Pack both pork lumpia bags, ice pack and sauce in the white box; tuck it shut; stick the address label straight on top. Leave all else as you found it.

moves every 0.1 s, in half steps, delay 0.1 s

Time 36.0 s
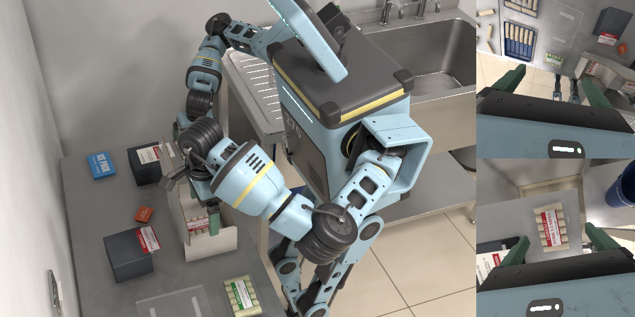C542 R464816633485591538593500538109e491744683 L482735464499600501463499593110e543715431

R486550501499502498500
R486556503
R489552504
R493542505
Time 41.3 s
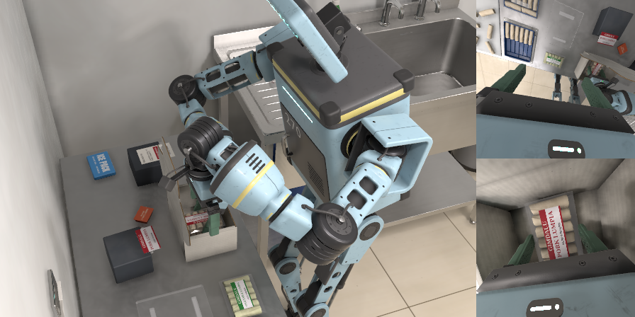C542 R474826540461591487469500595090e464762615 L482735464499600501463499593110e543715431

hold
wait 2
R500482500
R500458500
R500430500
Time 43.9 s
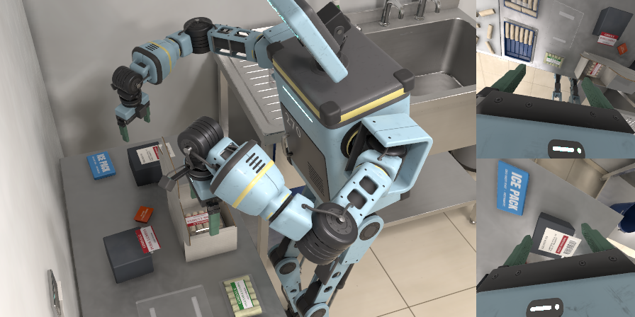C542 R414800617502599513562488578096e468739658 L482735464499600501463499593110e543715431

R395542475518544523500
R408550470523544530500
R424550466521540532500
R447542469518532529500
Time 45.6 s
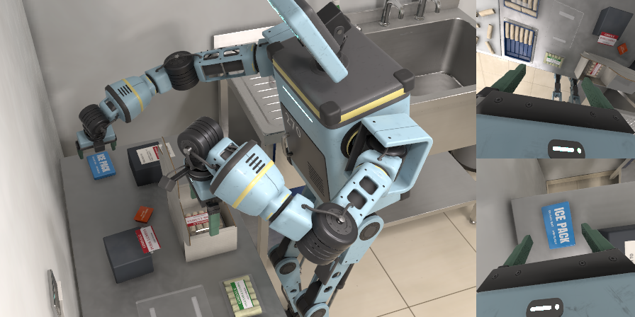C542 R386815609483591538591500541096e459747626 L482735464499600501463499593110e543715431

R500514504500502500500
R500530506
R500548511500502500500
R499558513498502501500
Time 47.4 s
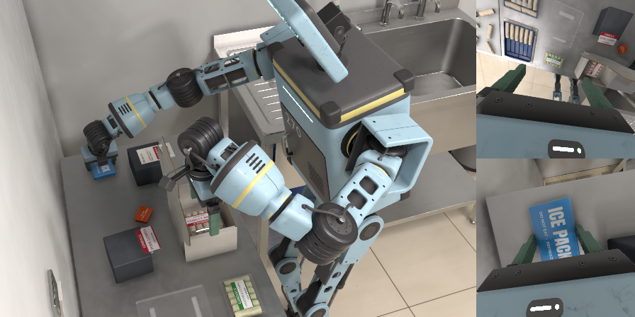C542 R386833613485591538592500538075e462756617 L482735464499600501463499593110e543715431

R503458492
R511432489497498499500
R522418489492496497500
R539410489486494491500
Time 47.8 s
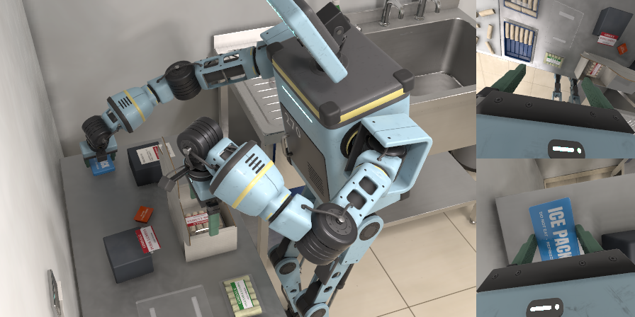C542 R387825611484592537592500539074e461752624 L482735464499600501463499593110e543715431

R556406489481494486500
R571404489479490485500
R580404490476488484500
R591414492478484483500
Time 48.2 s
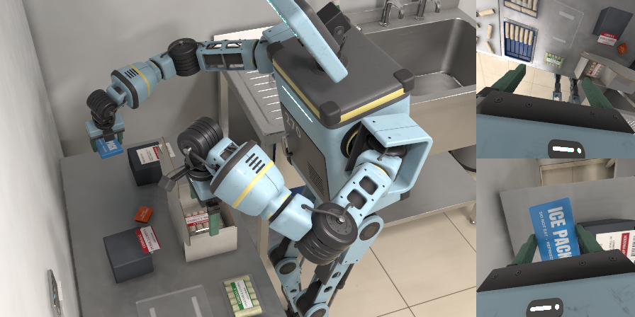C542 R400803608491597522589498545074e464740648 L482735464499600501463499593110e543715431

R600424493481480486500
R609444493486476491500
R616460493490472496500
R619476491494470500500
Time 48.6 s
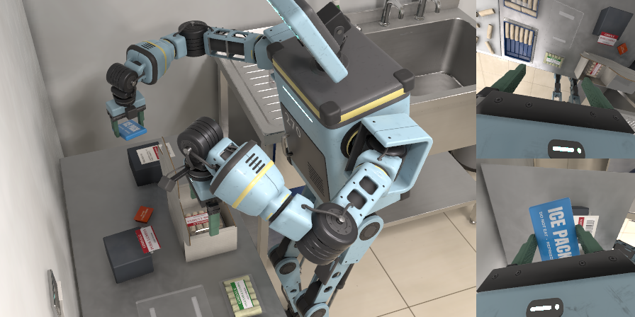C542 R422789606496600509581498559074e472736664 L482735464499600501463499593110e543715431

R620488487497468503500
R618496473499466503500
R613500453501466502500e500496500
R599502431504466500500
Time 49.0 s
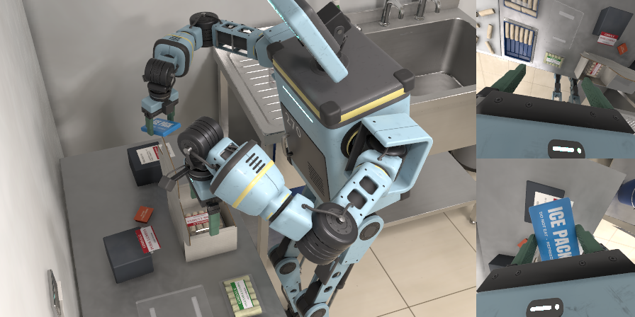C542 R448786602492600505564501577074e476735671 L482735464499600501463499593110e543715431

R586504414504466499500
R575508401504466499500
R566512394504466500500
R556518392505460507500e449516376
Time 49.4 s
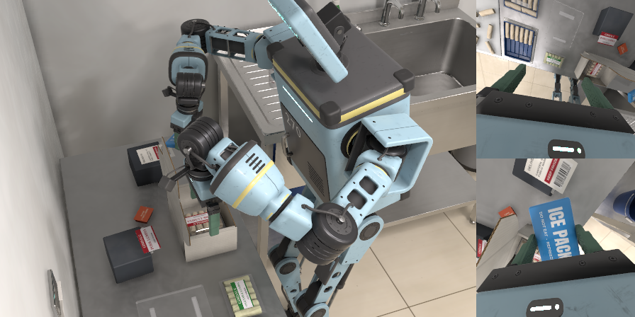C542 R466787583490599506542498591074e465739652 L482735464499600501463499593110e543715431

R547524391503454514500
R536528395501450519500
R528532403497448520500
R520534410494446524500
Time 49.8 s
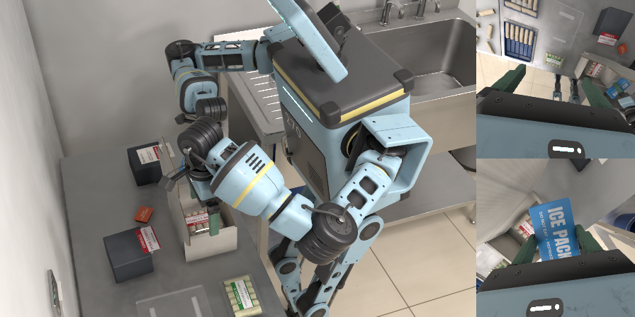C542 R474792562479598504513498599074e459742632 L482735464499600501463499593110e543715431

R515534419494448524500
R509528436495458521500
R506520455496468517500
R501510476497482508500
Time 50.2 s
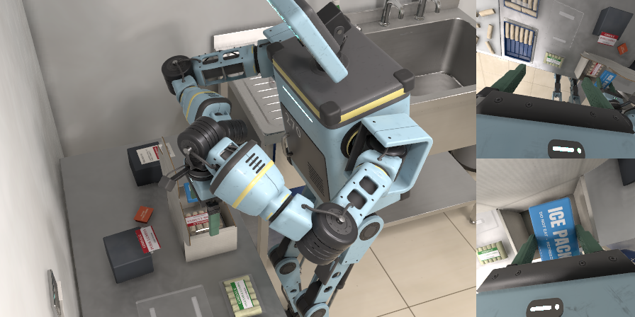C542 R478800543463592490473500596074e459745614 L482735464499600501463499593110e543715431

R499502492499494503500
hold
hold
hold
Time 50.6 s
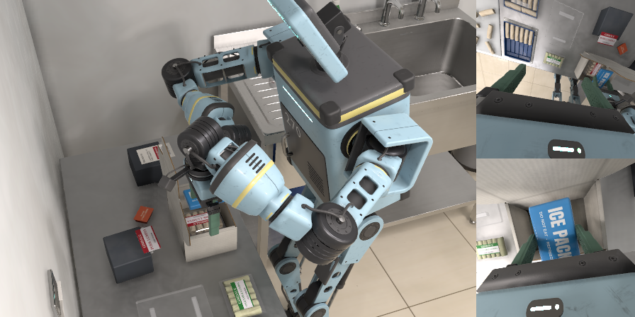C542 R478801541461591487468500595074e459745614 L482735464499600501463499593110e543715431

hold
R501500502
hold
R501498502
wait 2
R500500500
R495506498
R482518492500502500500
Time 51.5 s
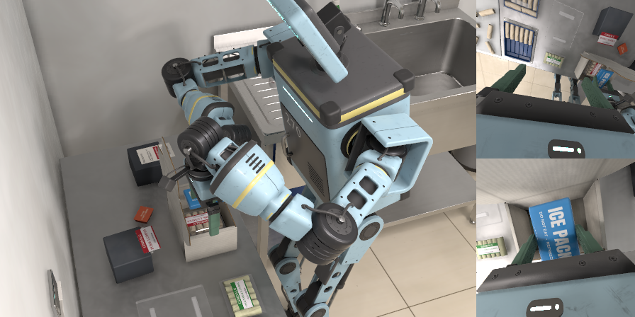C542 R478801541461591487468500595074e459746614 L482735464499600501463499593110e543715431

R477536490
R479560491
R487570494500500500500
R495562498
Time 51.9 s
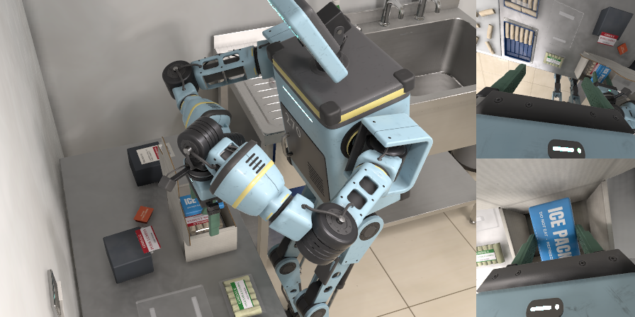C542 R473811540461591488469500595074e460751614 L482735464499600501463499593110e543715431

R499548498
R500536500
R500524500500500500516
hold
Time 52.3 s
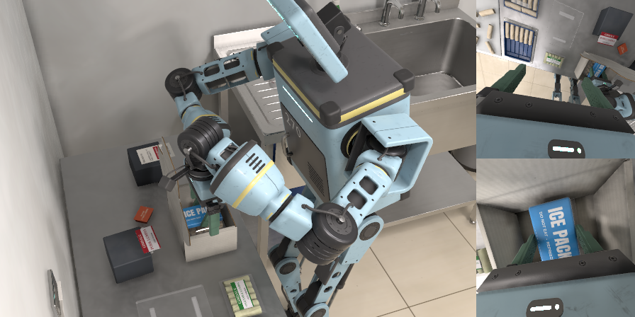C542 R473821540461591487469500595074e462755614 L482735464499600501463499593110e543715431

hold
hold
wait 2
R500482500
R500462500
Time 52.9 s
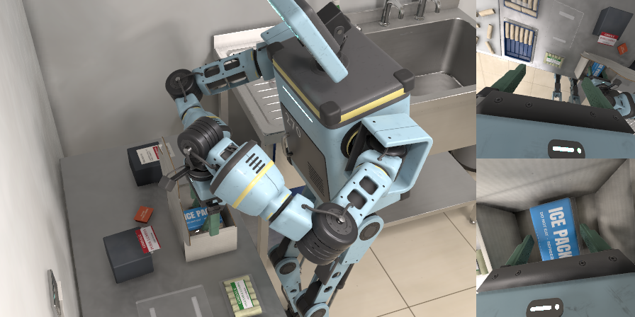C542 R473822540461591487469500595090e462755614 L482735464499600501463499593110e543715431

R500436500
R501418504501500497500
R508406514502500495500
R516402528504498490500
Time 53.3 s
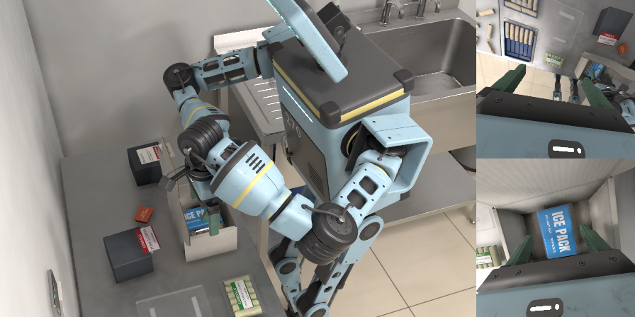C542 R473809540462592487469500595090e460749615 L482735464499600501463499593110e543715431

R523402542507496484500
R530404553509496479500
R533404556510496477500
R533406556508496477500
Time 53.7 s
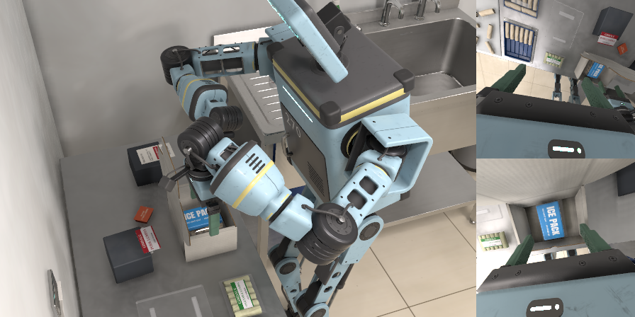C542 R478787548472596491467500594090e458737621 L482735464499600501463499593110e543715431

R531412552509496479500
R527422545508496482500e505444535
R520442533505498485500e507440529
R513464523504498490500e506458521
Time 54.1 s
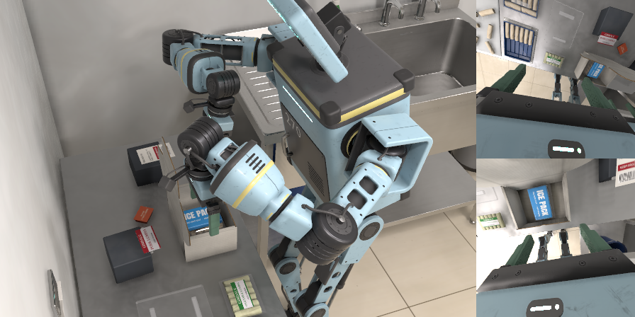C542 R485766560488599495464500593090e458722631 L482735464499600501463499593110e543715431

R506484510
hold
R500500500
hold
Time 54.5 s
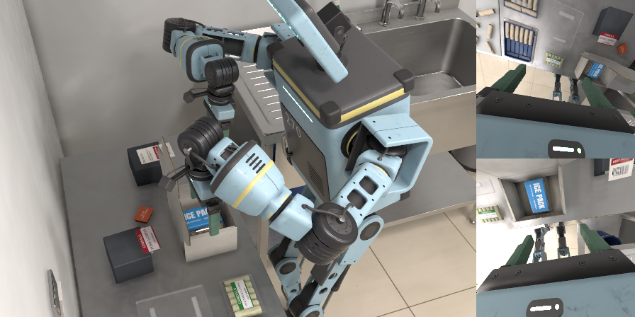C542 R487763562492600497463500593090e459720632 L482735464499600501463499593110e543715431

B501501501
B506503511
B514508528
B521513542
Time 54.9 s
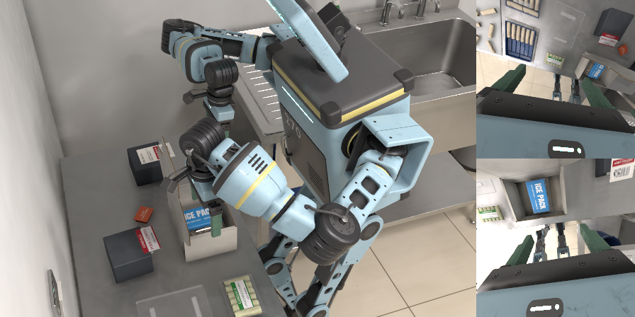C542 R485763557492600496460500592090e454720626 L484735460499600500459499591110e546715428

B523515546
B519512538
B510506521
hold
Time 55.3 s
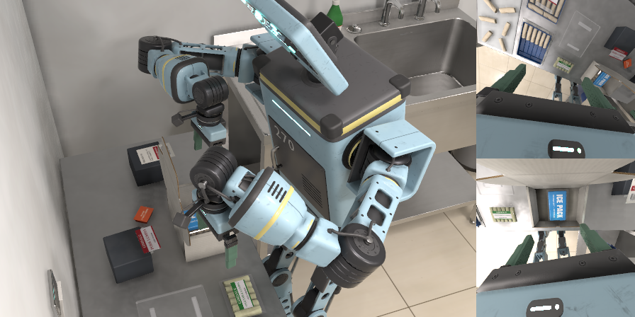C542 R480763538493600496450499587090e442720605 L490736440499600501450499586110e556715418

hold
hold
hold
hold
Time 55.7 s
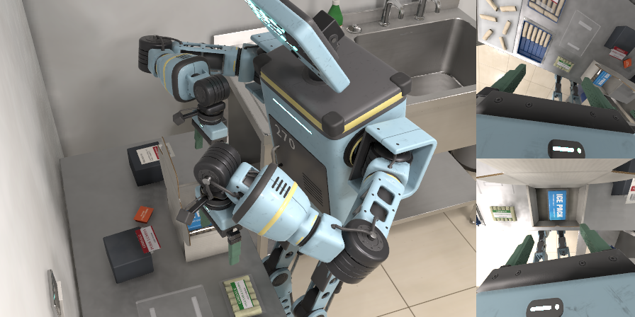C542 R481763541492600496450500587090e443720606 L490735443499600500450499587110e556715419

hold
hold
hold
hold
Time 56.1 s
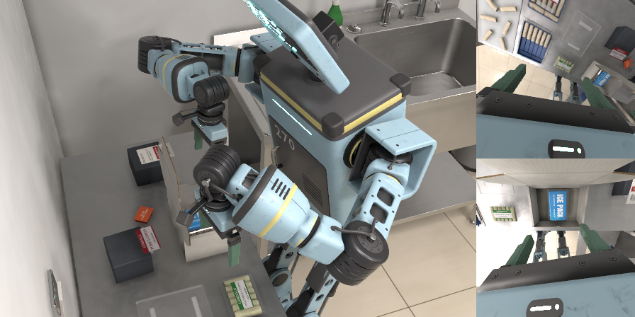C542 R481763540492600496450500587090e443720606 L490735443499600500450499587110e556715419

R491496516505512491492
R484494536512524480500
R474492553515534473500
R467490565515540468500
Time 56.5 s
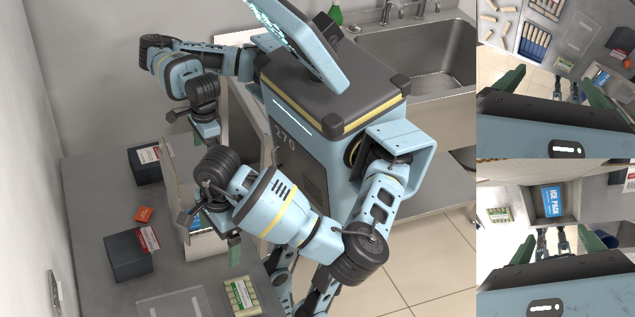C542 R478762545502600502461499592082e443721610 L490735442499600501450499586110e556715419

R464490572514542464500
R460494578509544464500
R454498585503544464500e543518619
R450502591497542465500e556516624
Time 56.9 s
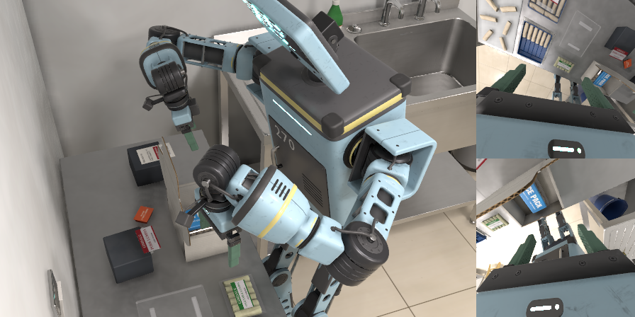C542 R468760564533594503497498600082e450726637 L490735442499600501450499587110e556715419

R444508591487538468500e569516619
R438516587483536472500
R427524572482536477500
R417538550487534477500
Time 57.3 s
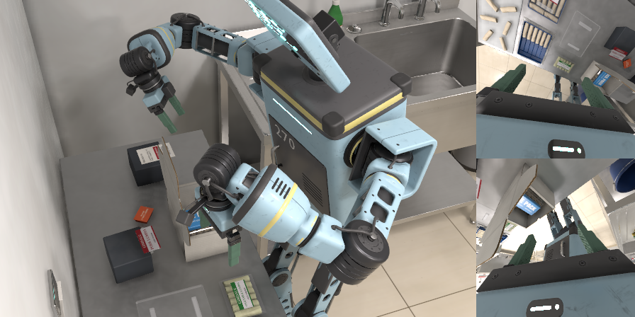C542 R455763583551584480526507596082e464729659 L490735443499600500450499587110e556715419

R407546511494528481500
R405554473505522485500
R415562443512514491500e438522419
R426566428515508494500e436520405
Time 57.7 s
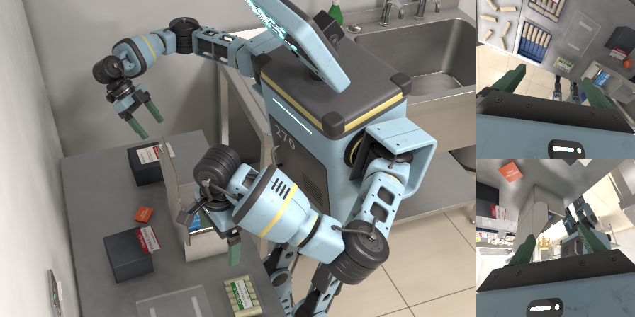C542 R437773582556577471542504591082e461732655 L490735443499600500450499586110e556715419

R438574426513502499500
R448582428509496501500
R460596436506490504500
R472604440501484508500
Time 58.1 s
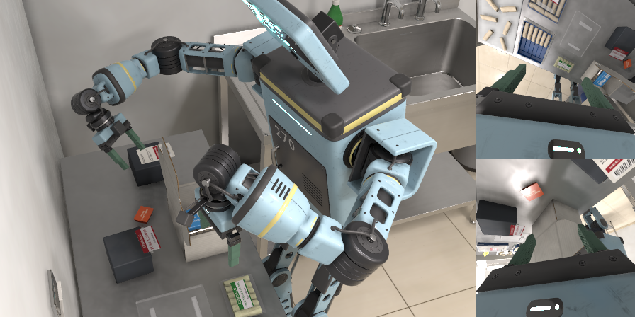C542 R424790567558578477542496590082e449738635 L490735443499600500450499586110e556715419

R481600445497482510500
R488592453497482510500
R493570466498486507500
R496546478498490505500
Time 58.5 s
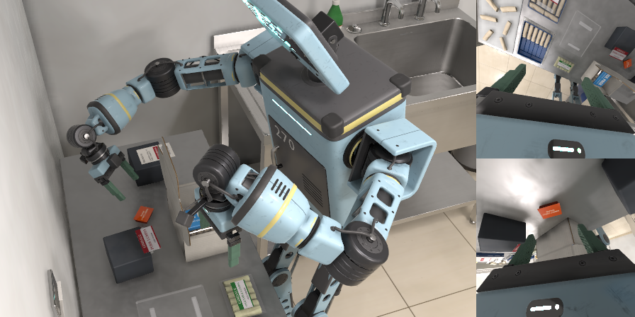C542 R420812557556581484530499595082e446749615 L490735442499600500450499586110e556715419

R497520488
R500508496
hold
hold
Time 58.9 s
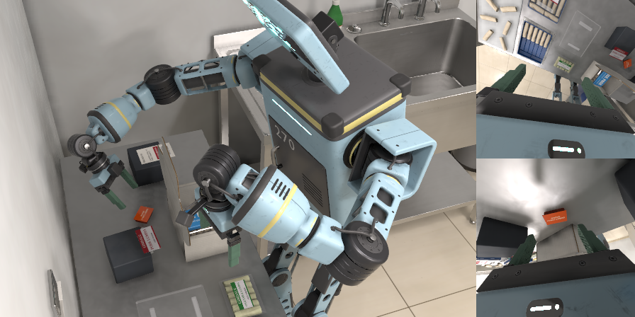C542 R420815556555582484528500596082e446750613 L490735443499600500450499587110e556715419

R504512499
R510526498
R518544497500502500500
R522554496
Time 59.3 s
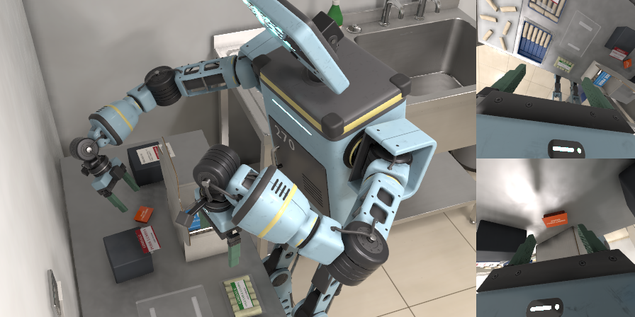C542 R422821555555582484529500596082e446753613 L490735443499600501450499586110e556715419

R520554496
R515546494
R511538496
R510528498
